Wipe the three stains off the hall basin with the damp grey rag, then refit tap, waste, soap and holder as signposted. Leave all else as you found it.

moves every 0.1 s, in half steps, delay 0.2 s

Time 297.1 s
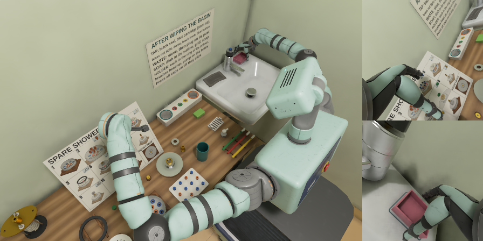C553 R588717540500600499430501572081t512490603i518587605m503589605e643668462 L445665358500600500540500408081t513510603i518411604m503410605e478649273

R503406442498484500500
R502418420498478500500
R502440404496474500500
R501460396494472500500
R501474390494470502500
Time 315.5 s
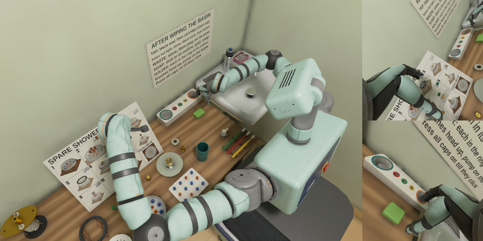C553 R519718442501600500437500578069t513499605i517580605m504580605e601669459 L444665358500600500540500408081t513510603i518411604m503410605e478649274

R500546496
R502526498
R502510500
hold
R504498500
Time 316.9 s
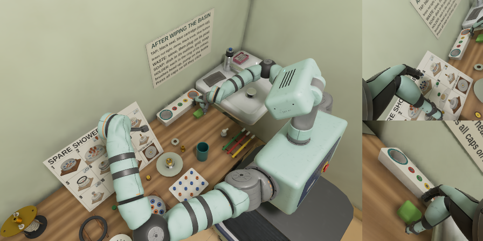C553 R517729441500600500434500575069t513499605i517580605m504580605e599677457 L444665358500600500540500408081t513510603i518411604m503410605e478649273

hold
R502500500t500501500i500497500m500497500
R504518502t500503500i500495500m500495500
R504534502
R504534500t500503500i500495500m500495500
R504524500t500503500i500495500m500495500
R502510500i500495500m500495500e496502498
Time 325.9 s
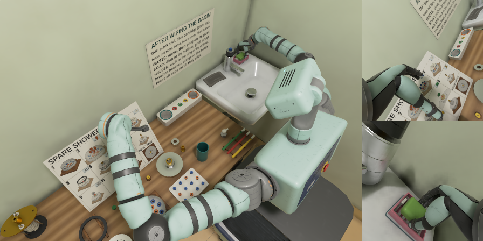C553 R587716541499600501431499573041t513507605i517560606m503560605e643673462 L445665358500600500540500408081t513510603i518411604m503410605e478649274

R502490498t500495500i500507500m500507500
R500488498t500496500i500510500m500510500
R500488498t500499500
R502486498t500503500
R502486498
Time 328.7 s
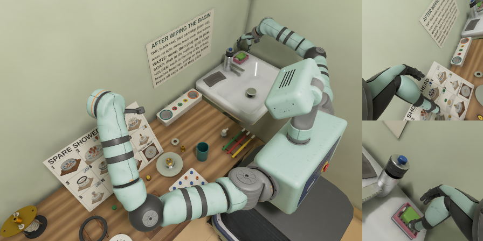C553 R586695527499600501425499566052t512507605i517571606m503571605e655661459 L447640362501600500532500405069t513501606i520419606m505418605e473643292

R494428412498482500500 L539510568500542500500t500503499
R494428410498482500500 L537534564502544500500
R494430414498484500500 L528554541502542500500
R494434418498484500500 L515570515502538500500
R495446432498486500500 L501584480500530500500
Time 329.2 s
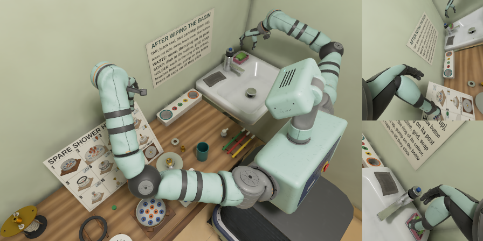C553 R584678506500600501416499554052t512507605i517571606m503571605e663652454 L456638378500600500498500400077t513505605i520416606m505416606e471644306

R496460450498490500500 L488592451500522500500
R497472466498494500500 L479592431500512498500
R499482480498496500500 L474590419500506498500
L470586413
L468586413e523534421
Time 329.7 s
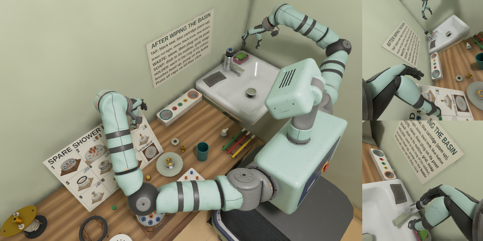C553 R582665490500600500411500545052t512507605i517571606m503571605e666648451 L454665370500600500473500404077t513506604i520416606m505416606e470661289

R502498498 L470588415
L470590417
L471594421
L477594429
L484584449
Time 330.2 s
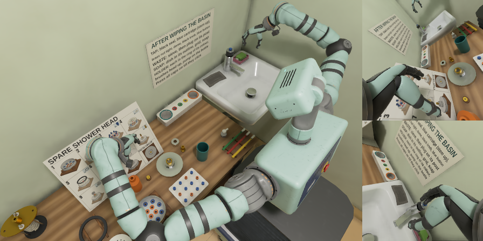C553 R582665489500600500410500545052t512507605i517571606m503571605e666647451 L445689347500600501472501404077t513506604i520416606m505416606e478669268

L491568470
L497544484e504534498
L502524494
L504510498
hold
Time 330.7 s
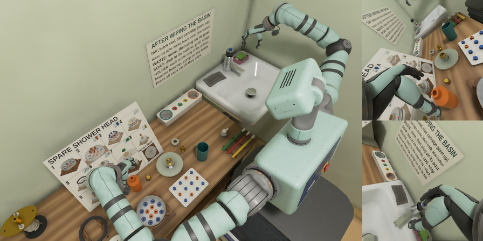C553 R582665490500600500411500545052t512507605i517571606m503571605e665647451 L441708337500600500472501404077t513506604i520416606m505416606e482678263

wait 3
R502498500
R504500500
hold
hold
R502496498
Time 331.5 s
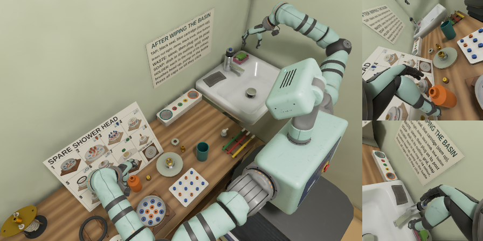C553 R582665490500600500411500545052t512507605i517571606m503571605e666647451 L442709337500600500472500404077t513506604i520416606m505416606e482678263

hold
L502506500t500495500i500504500m500504500
L500522500
L500534500t500495500i500504500m500504500
L500540500t500495500i500504500m500504500
L502542498t500495500i500504500m500505500
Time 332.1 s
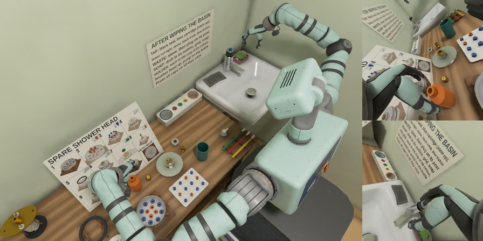C553 R582665490500600500411500545052t512507605i517571606m503571605e666647451 L441713337500600500472500404069t513501605i520420606m505419606e482680264

L502540498t500495500i500504500
L502532498t500495500i500504500m500505500
L502520498t500495500i500504500m500505500
L502510500t500496500i500504500m500505500
Lt500496500i500504500m500505500
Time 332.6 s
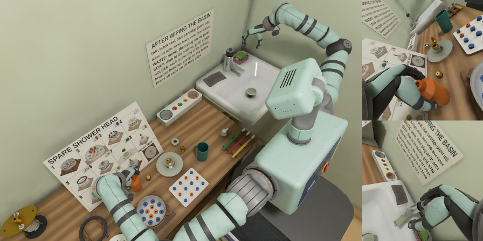C553 R582665490500600500411500545052t512507605i517571606m503571605e666647451 L441724337500600500472500404057t513495605i520426606m505425606e483687264

Lt500496500i500504500m500505500
L502496498t500501500i501504500m500505500
Li501504500m500505500
Lt500497500i500501500m500502500
Lt501486499i499504500m500504499
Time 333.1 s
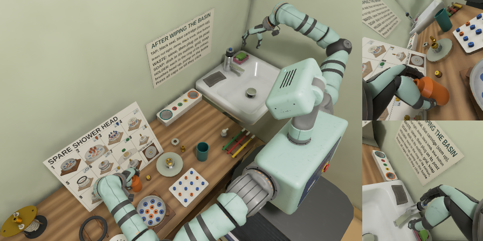C553 R582665490500600500411500545052t512507605i517571606m503571605e666647451 L441725337500600500472500404048t513493605i520432606m505433606e483688264

Lt501478497i499507499m500507498
Lt501478497i499509499m500508498
Lt501478496i499511498m500511497
Li499512498m500512497
L502482500
L504460500i499511499
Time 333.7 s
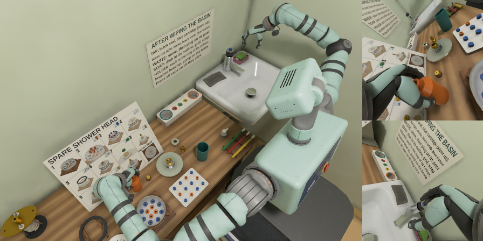C553 R582665490500600500411500545052t512507605i517571606m503571605e666647451 L441725337500600500472500404043t513488605i520433605m505433605e483688264

L514438511
L531424529500498500500
L548428550500494500500
L565444571500492500500
L576462585500492500500
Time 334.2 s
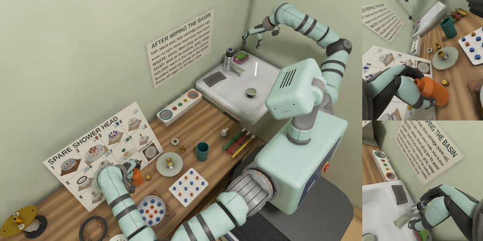C553 R582665490500600500411500545052t512507605i517571606m503571605e666647451 L447710344500600500474500403043t513489605i520433606m505433605e481679264

L582476592502492498500
L582484594502492498500e471512557
L580490596502492500500e469522573
L578494600502492500500e470528585
L576494601502492500500e472526599
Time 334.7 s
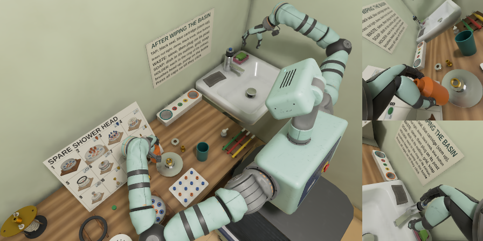C553 R582665490500600500411500545052t512507605i517571606m503571605e666648451 L466705366500600499481499402043t513489605i520433606m505433605e476677273

L569492605502492500500e477524609
L565494607502492500500e485522619
L561494611502492500500
L557494613502492500500
L551492614504492500500
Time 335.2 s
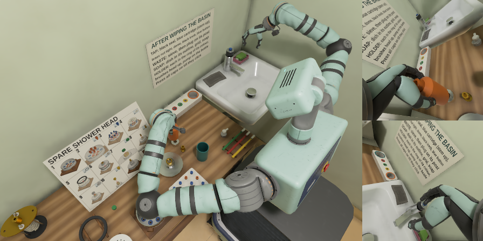C553 R582665490500600500411500545052t512507605i517571606m503571605e666647451 L485704395500600499489499401043t513489605i520433606m505433605e469682300

L547494616504492500500
L543494616502492500500
L541494618502492500500
L539496620502492502500
L537496620502492502500
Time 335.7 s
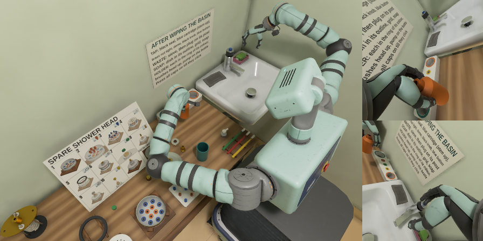C553 R583665490500600500411500545052t512507605i517571606m503571605e666647451 L499703430501600499497499400043t513489605i520433606m505433605e477681340

L535498616502492502500
L533498614504494502500
L530502599504494502500
L525504579502494502500
L518506553
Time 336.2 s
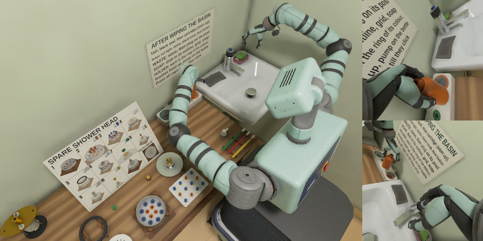C553 R583665490500600500411500545052t512507605i517571606m503571605e666647451 L507704462501600499504499400043t513489605i520433606m505434605e498675367

L511506527
L506506508
hold
hold
hold
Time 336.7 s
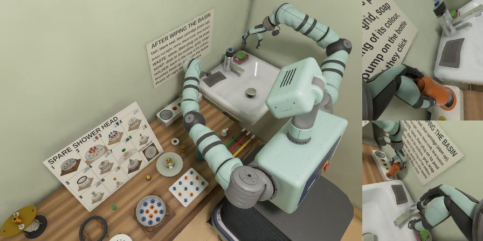C553 R583665490500600500410500545052t512507605i517571606m503571605e666647451 L510706470500600499506499400043t513489605i520433606m505434605e508672374

hold
hold
hold
L500494494
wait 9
L498512494500498498500
L496528494
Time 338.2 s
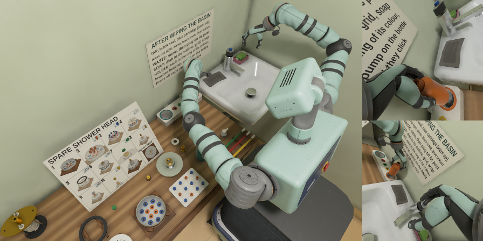C553 R583665490500600500411500545052t512507605i517571606m503571605e666647451 L510706470500600500506500400043t513489605i520433606m505434605e507672374

L496534496502500498500
L498530496
L500522494
L500514494
L500506496
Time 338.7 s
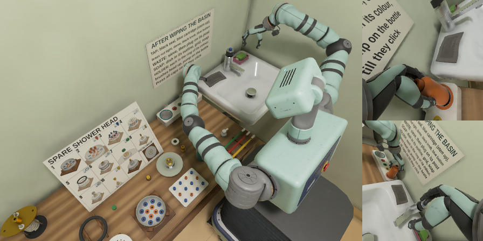C553 R583665490500600500411500545052t512507605i517571606m503571605e666647451 L509715470501600500506500400043t513489605i520433606m505434605e507677373

hold
hold
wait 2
L500494494
hold
L500494494
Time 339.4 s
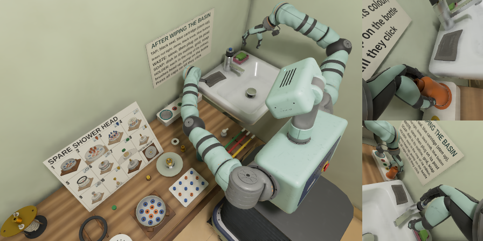C553 R583665490500600500411500545052t512507605i517571606m503571605e666647451 L509716470501600500506500400043t513489605i520433606m505434605e507678373

hold
hold
L500508496
L500520496
L500524494
L500522494
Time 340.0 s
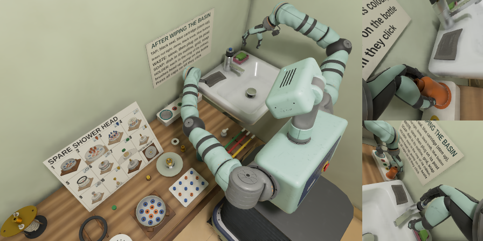C553 R583665490500600500411500545052t512507605i517571606m503571605e666647451 L509718470501600500506500400043t513489605i520433606m505434605e508679373

L502516496
L500510494
hold
hold
hold
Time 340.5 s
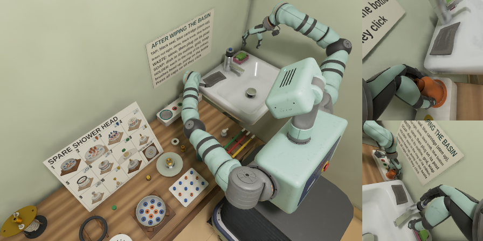C553 R583665490500600500411500545052t512507605i517571606m503571605e666647451 L509723470501600500506500400043t513489605i520433606m505434605e508682373

L502496496t501489498i499505499m500505499
Lt500501500i500501500m500501500
Li500499500m500499500
Lt500501500i500498500m500498500
Lt500501500i500498500m500498500
Lt500502500i500497500m500497500
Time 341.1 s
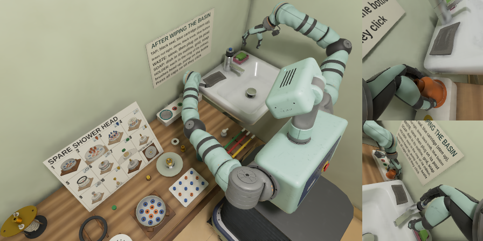C553 R583665490500600500411500545052t512507605i517571606m503571605e666647451 L509723470501600500506500400047t513491605i520431606m505432605e508682373

Lt500507500i500493500m500493500
Lt500505500i500494500
hold
Li500499500
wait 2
L500470494t500498500m500501500
L502446494t500491500i499504500m500504499
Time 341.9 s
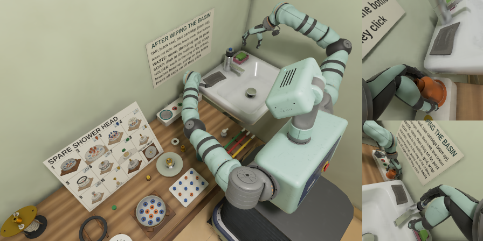C553 R583665490500600500411500545052t512507605i517571606m503571605e666647451 L509723470501600500506500400060t513497605i520424606m505424605e508682373

L505438486t500497500i499501500m500501500
L513440475500498500500t500501500i500501500
L528456449500496500500
L545474422500492500500
L556492400498490500500
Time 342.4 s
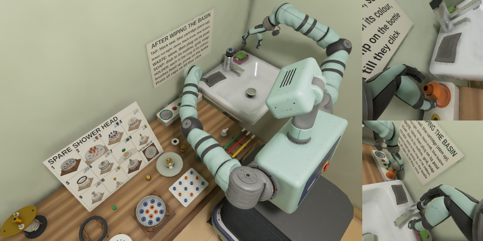C553 R583665490500600500410500545052t512507605i517571606m503571605e666647451 L511712468501600500507500400055t513493605i520426606m505426605e504678371

L563506391498490500500e450522450
L565514391498490500500
L565520389498490500500
L565524391496492498500
L563528393496492498500
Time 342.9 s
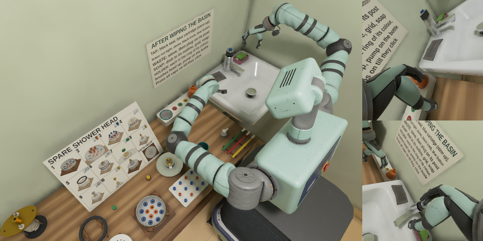C553 R583665490500600500410500545052t512507605i517571606m503571605e666647451 L527711439500600502517502401057t513495605i520426606m505426605e488685355

L563530395498490500500
L561530399498490500500
L550528416496492500500
L535526439496494500500
L522524463
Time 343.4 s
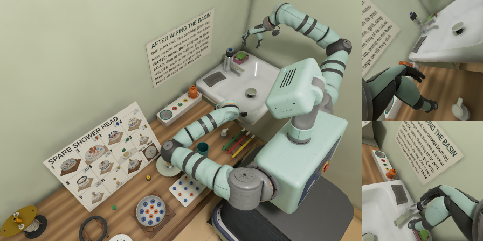C553 R583665490500600500410500545052t512507605i517571606m503571605e666647451 L544719412500600501525501403057t513495605i520426606m505426605e486688352

L511518480
L504508492
hold
hold
hold
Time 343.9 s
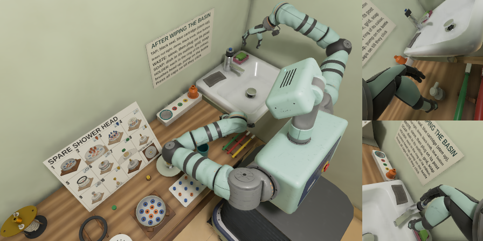C553 R583665490500600500411500545052t512507605i517571606m503571605e666647451 L548724405500600500527500404057t513495605i520426606m505426605e486690352

hold
hold
L500498500
hold
L500498498
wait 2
L500512498t500498500i500502500m500503500
L500530498t500496500i500504500m500505500e505534488
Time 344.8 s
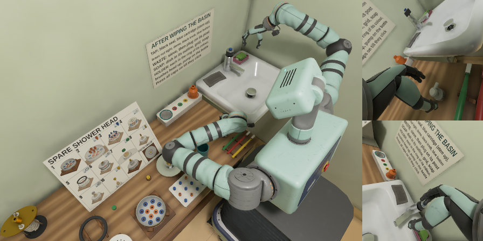C553 R583665490500600500411500545052t512507605i517571606m503571605e666647451 L548725405500600500527500404057t513495605i520426606m505426605e486690352

L498536498t500496500m500505500e507540484
L498538498t500496500i500504500m500505500
L500536496t500496500i500504500m500505500
L500532496t500496500i500505500m500505500
L502524498t500496500i500505500m500505500
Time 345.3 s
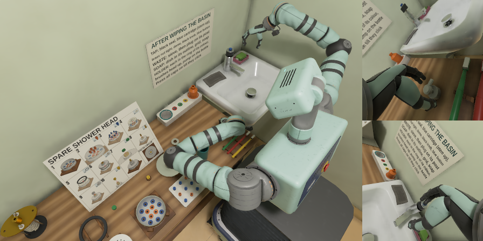C553 R583665490500600500411500545052t512507605i517571606m503571605e666647451 L547734405500600499527500404048t513491605i520430606m505432606e488699348

L500514498t500496500i500505500m500506500
L500504498t500496500i500506500m500505500
Lt500496500i500506500m500506500
Lt500496500i500506500m500506500
Lt500495500i500506500m500506500
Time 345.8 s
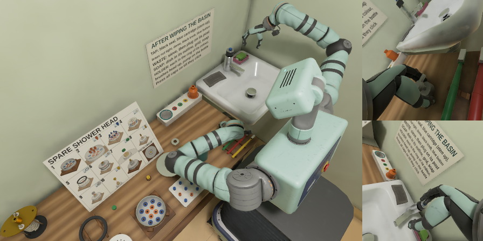C553 R583665490500600500411500545052t512507605i517571606m503571605e666647451 L548739405500600500527500404034t513486605i520438606m505440606e488701347

Lt500495500i500506500m500506500
Lt500500499i500506500m500501500
Lt500496499i500502499m500503499
Lt501488497i499504498m500505497
Lt501482497i499506498m500507497
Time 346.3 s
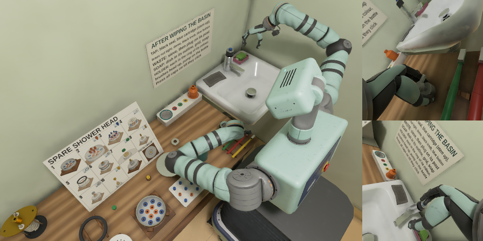C553 R583665490500600500411500545052t512507605i517571606m503571605e666647451 L548739405500600500527500404027t513484605i521446606m505445606e488701347

Lt501486498i499505499m500506498
L500494498
L500476498i499507498
L496458504t501487497m499507497
L485446523500498500500
